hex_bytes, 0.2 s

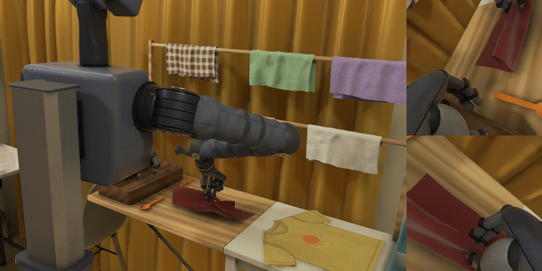R 37 610 1309, -6 99 -9, 56 11 82, 0, tips 14 43 122, 23 58 124, 6 57 124, -10 43 56, -22 42 51. L -200 578 1430, 0 100 0, -96 0 -28, 30, tips 15 -24 124, 24 -69 125, 7 -69 125, -10 -41 66, -22 -39 60. Base. Camera 680, 1 28 96, 100 -4 0

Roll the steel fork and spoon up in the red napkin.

8017687F684B7F2784FFF800800800800800800800800800800800800800800800800800800800800800AFC800800800800800800800800800800800800800800800800800800
